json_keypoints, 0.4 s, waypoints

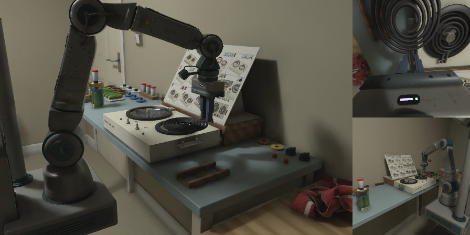R 476 -155 131, 0 0 -100, -5 100 0, 17. Base. Camera -83 -899 412, 49 82 -29, 86 -51 0
{"arm": {"points": [476.4, -154.7, 251.0, 476.8, -173.2, 131.0, 475.2, -136.0, 131.0]}, "base": [0.0, 0.0, 0.000]}

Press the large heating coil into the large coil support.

{"arm": {"points": [495.3, 9.3, 251.0, 495.0, -0.9, 131.0, 494.2, 19.1, 131.0]}}
